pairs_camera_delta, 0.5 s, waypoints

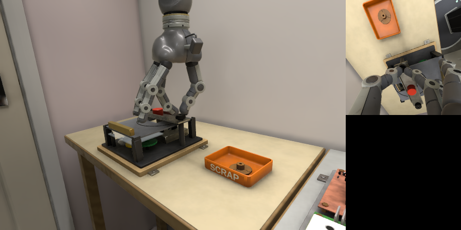R 15 -21 500, 4 96 28, -94 13 -31, 2, tips 0 -14 176, 30 97 175, 0 11 178, -30 97 175. Camera 1028, -7 -97 -25

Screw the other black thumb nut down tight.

rotation rx=+0.4 ry=+10.6 rz=+3.1 grip=-2 thumb thumb_x=+0 thumb_y=+4 thumb_z=-2 index index_x=+0 index_y=+1 index_z=-1 middle middle_x=+0 middle_y=-8 middle_z=-3 ring ring_x=+0 ring_y=+1 ring_z=+0
